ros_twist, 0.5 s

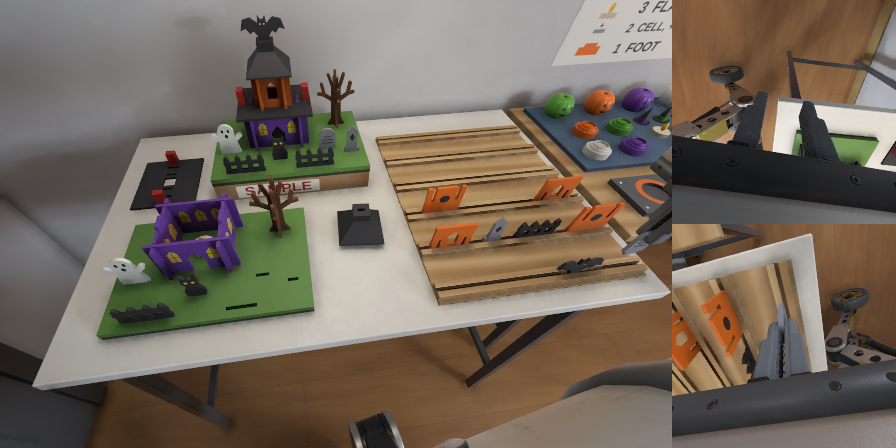R 240 -528 99, 0 0 -100, -99 15 0, 4. L 331 401 167, 0 0 -100, 97 -26 0, 34. Base. Head -17 50. Camera 113 -22 438, 61 -19 -77, -29 -96 0

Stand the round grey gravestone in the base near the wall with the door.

right_twist: {linear: {x: 0.056, y: 0.207, z: 0.054}, angular: {x: 0.00, y: 0.00, z: 0.00}}
right_gripper: {position: 0.000}
left_twist: {linear: {x: 0.000, y: 0.000, z: 0.000}, angular: {x: 0.00, y: 0.00, z: 0.00}}
left_gripper: {position: 0.034}
cmd_vel: {linear: {x: 0.000, y: 0.000}, angular: {z: 0.000}}
head: {pan: 0.00, tilt: 0.00}
